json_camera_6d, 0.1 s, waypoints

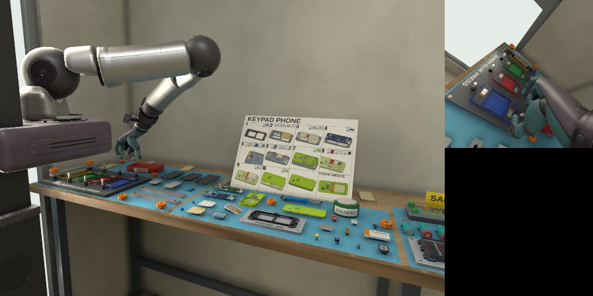R -359 48 1072, -2 99 17, -91 -9 41, 30, tips 16 16 108, 16 78 109, 6 43 74, -10 40 66, -21 39 60. Base. Camera 1130, 2 -99 -17
{"arm": {"position": [-0.359, 0.048, 1.072], "rotation": [-0.422, 0.148, -0.895, -0.907, -0.088, 0.413], "gripper": 0.030, "thumb": [0.016, 0.016, 0.108], "index": [0.016, 0.078, 0.109], "middle": [0.006, 0.043, 0.074], "ring": [-0.010, 0.040, 0.066], "little": [-0.021, 0.039, 0.060]}, "base": [0.000, 0.000, 0.000]}

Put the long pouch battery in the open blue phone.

{"arm": {"position": [-0.263, 0.052, 1.059], "rotation": [-0.428, 0.146, -0.892, -0.903, -0.087, 0.420], "gripper": 0.028, "thumb": [0.016, 0.017, 0.109], "index": [0.016, 0.076, 0.109], "middle": [0.006, 0.043, 0.073], "ring": [-0.010, 0.040, 0.064], "little": [-0.022, 0.040, 0.058]}, "base": [0.000, 0.001, 0.000]}
